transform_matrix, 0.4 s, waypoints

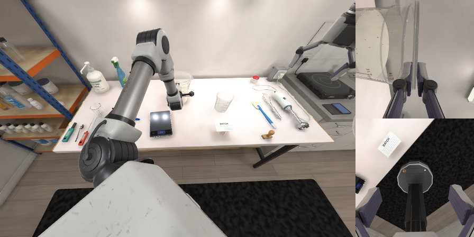R 649 -16 529, 0 0 -100, 0 -100 0, 96. L 616 524 236, 76 64 -10, 8 6 99, 7. Camera 111 54 737, 45 42 -79, 68 -73 0
right matrix: 1.000 0.001 -0.003 0.649 0.001 -1.000 -0.003 -0.016 -0.003 0.003 -1.000 0.529; gripper: 0.096
left matrix: -0.646 0.080 0.759 0.616 0.763 0.063 0.643 0.524 0.004 0.995 -0.102 0.236; gripper: 0.007

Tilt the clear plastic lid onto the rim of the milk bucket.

right matrix: 1.000 0.000 -0.002 0.648 0.000 -1.000 -0.002 -0.017 -0.002 0.002 -1.000 0.529
left matrix: -0.646 0.042 0.762 0.615 0.763 0.028 0.646 0.523 0.006 0.999 -0.050 0.225; gripper: 0.000
